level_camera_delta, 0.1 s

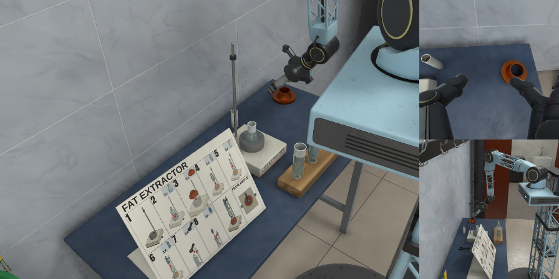R 224 882 1345, -40 78 47, 75 -1 66, 83, tips 0 -54 176, 30 125 157, 0 52 178, -30 125 157. Camera 1033, -5 65 76, 100 7 0

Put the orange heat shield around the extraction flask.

R520520539500509500501t500499500i500500500m500500500r500500500
